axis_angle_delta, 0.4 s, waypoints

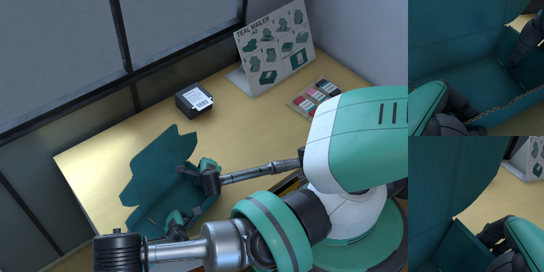R 464 129 39, 27 17 -95, 70 -71 8, 41, tips 16 20 124, 21 75 126, 4 77 125, -13 74 122, -28 76 109. L 324 237 28, 0 -57 -82, -98 -18 12, 0, tips 17 -41 123, 19 -53 125, 4 -53 123, -13 -52 120, -27 -56 108. Base. Camera -189 484 1205, 54 -31 -78, -50 -86 0

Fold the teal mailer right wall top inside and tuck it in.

right position: 0.1 0.0 -0.1; rotation: -0.61 0.76 0.21 0.1; gripper: 2.2; thumb: 0.0 1.4 -0.3; index: 0.0 -0.7 -0.2; middle: 0.0 -0.5 -0.1; ring: 0.0 -0.4 0.0; little: 0.0 -0.3 0.0
left position: -0.1 0.0 -0.4; rotation: 0.11 0.98 0.15 0.5; gripper: 0.0; thumb: 0.0 -2.9 -1.5; index: 0.1 1.8 -0.9; middle: 0.1 0.7 -0.3; ring: 0.0 0.1 0.0; little: 0.0 0.1 0.0
base: 0.0 0.0 0.0
